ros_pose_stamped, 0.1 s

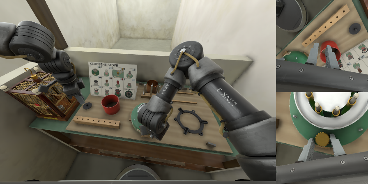R 376 -55 93, 40 12 -91, 29 -96 0, 41. L 438 292 284, 0 -1 -100, 87 49 -1, 20. Base. Head 0 45. Camera 131 1 651, 71 0 -71, 0 -100 0
right_pose: {position: {x: 0.3761, y: -0.0548, z: 0.0934}, orientation: {x: -0.966, y: -0.142, z: -0.212, w: 0.031}}
right_gripper: {position: 0.0411}
left_pose: {position: {x: 0.4380, y: 0.2917, z: 0.2842}, orientation: {x: -0.507, y: -0.862, z: 0.003, w: 0.001}}
left_gripper: {position: 0.0196}
base: {forward: 0.0000, left: 0.0000, turn_left: 0.000}
head: {pan: -0.002, tilt: 0.789}

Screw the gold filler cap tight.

right_pose: {position: {x: 0.3768, y: -0.0571, z: 0.0931}, orientation: {x: -0.938, y: -0.270, z: -0.210, w: 0.060}}
right_gripper: {position: 0.0011}
left_pose: {position: {x: 0.4384, y: 0.2907, z: 0.2844}, orientation: {x: -0.507, y: -0.862, z: 0.003, w: 0.001}}
base: {forward: -0.0001, left: 0.0000, turn_left: 0.000}
